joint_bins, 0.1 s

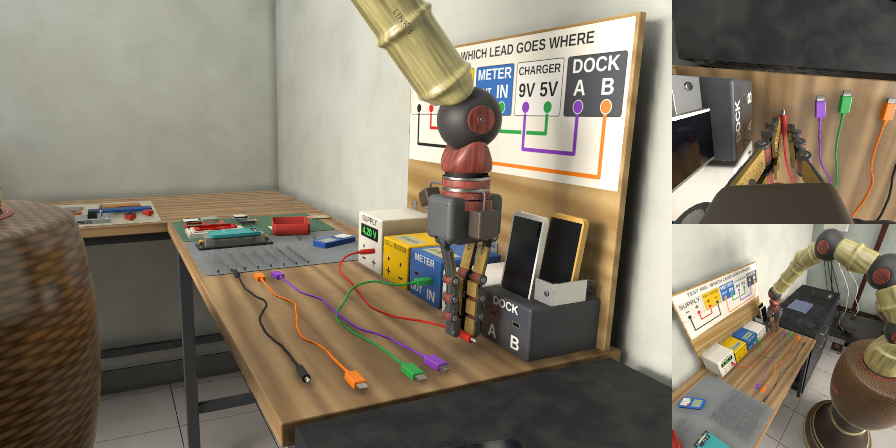R joints 48 39 29 74 0 38 71, 474 -491 41, 0 0 -100, -88 48 0, 9. Torso joints 266. Base. Camera -234 -738 328, 83 53 -20, 54 -84 0

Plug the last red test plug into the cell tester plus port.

125 123 128 131 128 130 106 0 128 128 128 128
